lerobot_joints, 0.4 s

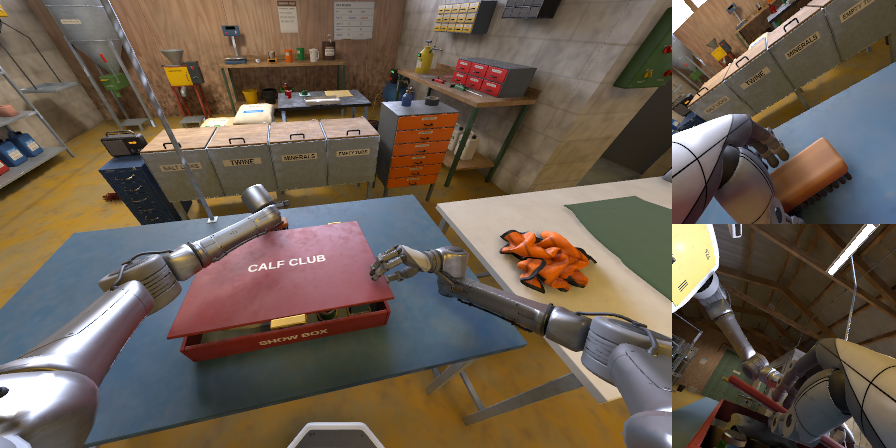R joints 31 51 -60 86 -10 67 70, 492 -115 134, -24 85 -46, 7 49 87, 12, tips 16 36 135, 25 65 135, 7 64 135, -11 43 71. L joints 51 34 -53 72 26 -69 70, 805 265 39, 0 0 -100, -93 -38 0, 68, tips 12 -9 134, 25 -93 135, 6 -94 135, -11 -94 131. Torso joints 704. Base. Head 0 42. Camera 140 -1 649, 74 0 -67, 0 -100 0
{"right_j1.pos": 31.1, "right_j2.pos": 51.1, "right_j3.pos": -60.1, "right_j4.pos": 85.5, "right_j5.pos": -10.3, "right_j6.pos": 66.6, "right_j7.pos": 69.5, "right_grip.pos": 12, "right_thumb_x.pos": 16.2, "right_thumb_y.pos": 36.3, "right_thumb_z.pos": 134.6, "right_index_x.pos": 25.3, "right_index_y.pos": 64.9, "right_index_z.pos": 135.0, "right_middle_x.pos": 6.7, "right_middle_y.pos": 64.3, "right_middle_z.pos": 135.2, "right_ring_x.pos": -10.7, "right_ring_y.pos": 43.2, "right_ring_z.pos": 71.3, "left_j1.pos": 50.6, "left_j2.pos": 34.4, "left_j3.pos": -53.3, "left_j4.pos": 71.6, "left_j5.pos": 25.7, "left_j6.pos": -69.2, "left_j7.pos": 70.1, "left_grip.pos": 66, "left_thumb_x.pos": 11.8, "left_thumb_y.pos": -8.9, "left_thumb_z.pos": 133.9, "left_index_x.pos": 24.6, "left_index_y.pos": -93.0, "left_index_z.pos": 135.3, "left_middle_x.pos": 6.2, "left_middle_y.pos": -93.8, "left_middle_z.pos": 135.2, "left_ring_x.pos": -11.2, "left_ring_y.pos": -94.0, "left_ring_z.pos": 131.5, "t1.pos": 703.9, "forward.pos": 0.0, "left.pos": 0.0, "turn_left.pos": 0.0, "pan.pos": -0.1, "tilt.pos": 42.0}

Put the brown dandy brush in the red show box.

{"right_j1.pos": 31.1, "right_j2.pos": 51.2, "right_j3.pos": -60.1, "right_j4.pos": 85.7, "right_j5.pos": -10.4, "right_j6.pos": 66.5, "right_j7.pos": 69.7, "right_grip.pos": 0, "right_thumb_x.pos": 17.2, "right_thumb_y.pos": 42.4, "right_thumb_z.pos": 133.3, "right_index_x.pos": 25.3, "right_index_y.pos": 64.9, "right_index_z.pos": 135.0, "right_middle_x.pos": 6.8, "right_middle_y.pos": 64.2, "right_middle_z.pos": 135.2, "right_ring_x.pos": -10.7, "right_ring_y.pos": 43.2, "right_ring_z.pos": 71.4, "left_j1.pos": 50.6, "left_j2.pos": 34.4, "left_j3.pos": -53.3, "left_j4.pos": 71.5, "left_j5.pos": 25.7, "left_j6.pos": -69.1, "left_j7.pos": 70.1, "left_grip.pos": 57, "left_thumb_x.pos": 12.8, "left_thumb_y.pos": -13.9, "left_thumb_z.pos": 133.8, "left_index_x.pos": 24.6, "left_index_y.pos": -87.8, "left_index_z.pos": 135.3, "left_middle_x.pos": 6.2, "left_middle_y.pos": -88.8, "left_middle_z.pos": 135.2, "left_ring_x.pos": -11.2, "left_ring_y.pos": -89.0, "left_ring_z.pos": 131.5, "t1.pos": 704.1, "forward.pos": 0.1, "left.pos": 0.0, "turn_left.pos": 0.0, "pan.pos": -0.1, "tilt.pos": 42.0}
